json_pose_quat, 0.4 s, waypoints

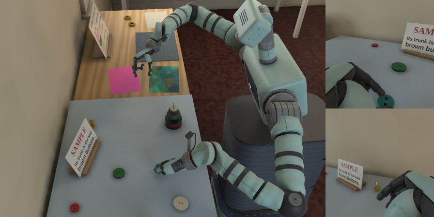R 594 -62 181, -3 74 -67, 100 4 0, 28, tips 12 11 105, 12 67 106, 5 36 62. L 547 303 35, 46 -56 -69, -78 -63 0, 11, tips 13 -23 104, 13 -56 105, 6 -37 55. Base. Camera 579 1051 994, -4 -74 -67, -100 7 -1
{"right": {"position": [0.594, -0.062, 0.181], "rotation": [0.293, -0.634, -0.658, -0.282], "gripper": 0.028, "thumb": [0.012, 0.011, 0.105], "index": [0.012, 0.067, 0.106], "middle": [0.005, 0.036, 0.062]}, "left": {"position": [0.547, 0.303, 0.035], "rotation": [0.170, 0.829, -0.394, 0.359], "gripper": 0.011, "thumb": [0.013, -0.023, 0.104], "index": [0.013, -0.056, 0.105], "middle": [0.006, -0.037, 0.055]}, "base": [0.000, 0.000, 0.000]}

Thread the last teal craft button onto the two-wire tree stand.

{"left": {"position": [0.536, 0.266, 0.071], "rotation": [0.224, 0.762, -0.509, 0.331], "gripper": 0.000, "thumb": [0.014, -0.035, 0.101], "index": [0.015, -0.044, 0.102], "middle": [0.006, -0.038, 0.053]}}
